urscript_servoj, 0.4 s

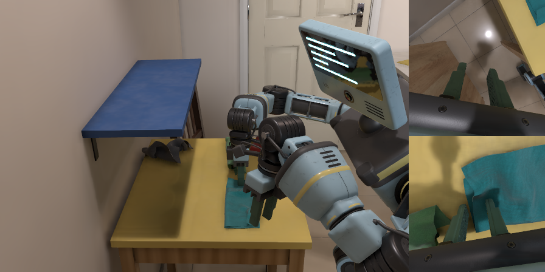R joints 135 29 -84 100 -84 95 72, 542 -102 13, 1 5 -100, 2 100 5, 29. L joints 150 56 -75 109 102 -110 11, 505 291 162, 18 1 -98, -69 -71 -13, 34. Torso joints 176. Base. Camera 562 1013 715, 7 -90 -44, -100 -6 -5
servoj([2.3639, 0.5132, -1.4638, 1.7381, -1.4645, 1.6547, 1.2569]) # right
rq_move(188) # right
servoj([2.6164, 0.9746, -1.3038, 1.9012, 1.7888, -1.9197, 0.1914]) # left
rq_move(176) # left
set_torso([0.176])
set_base([0.000, 0.000, 0.0000])

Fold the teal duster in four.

servoj([2.3582, 0.5016, -1.4656, 1.7360, -1.4710, 1.6448, 1.2656]) # right
rq_move(215) # right
servoj([2.6167, 0.9738, -1.3038, 1.8993, 1.7886, -1.9202, 0.1904]) # left
set_base([0.000, 0.000, 0.0002])
